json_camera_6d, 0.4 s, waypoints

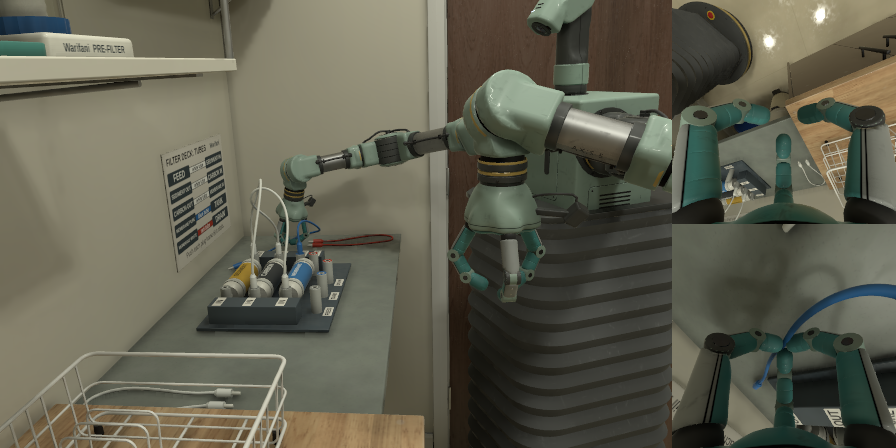R -145 58 1710, -14 90 41, 38 44 -82, 6, tips 0 -10 134, 10 6 134, -9 6 134. L 217 90 746, 6 96 28, -6 28 -96, 32, tips 0 24 133, 21 -13 132, -21 -13 133. Base. Camera 552, -6 -96 -27
{"right": {"position": [-0.145, 0.058, 1.710], "rotation": [0.914, -0.041, 0.403, 0.380, 0.435, -0.816], "gripper": 0.006, "thumb": [0.000, -0.010, 0.134], "index": [0.010, 0.006, 0.134], "middle": [-0.009, 0.006, 0.134]}, "left": {"position": [0.217, 0.090, 0.746], "rotation": [0.996, -0.046, -0.071, -0.056, 0.280, -0.958], "gripper": 0.032, "thumb": [0.000, 0.024, 0.133], "index": [0.021, -0.013, 0.132], "middle": [-0.021, -0.013, 0.133]}, "base": [0.000, 0.000, 0.000]}

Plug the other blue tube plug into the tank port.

{"right": {"position": [-0.106, 0.059, 1.721], "rotation": [0.998, 0.066, 0.004, -0.029, 0.478, -0.878], "gripper": 0.000, "thumb": [0.000, -0.004, 0.130], "index": [0.002, 0.001, 0.129], "middle": [-0.002, 0.001, 0.128]}, "left": {"position": [0.217, 0.090, 0.746], "rotation": [0.996, -0.046, -0.072, -0.056, 0.280, -0.958], "gripper": 0.032, "thumb": [0.000, 0.024, 0.133], "index": [0.021, -0.012, 0.132], "middle": [-0.021, -0.012, 0.133]}, "base": [0.000, 0.000, 0.000]}
